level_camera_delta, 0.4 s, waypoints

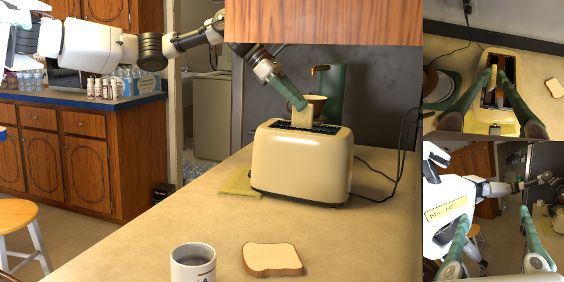R -390 -17 712, -3 7 100, 100 -5 3, 124. L 255 194 1102, 65 68 -34, -46 0 -89, 13. Camera 443, 0 26 96, 100 -1 0

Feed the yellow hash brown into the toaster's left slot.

R500500500 L500534500500500500497
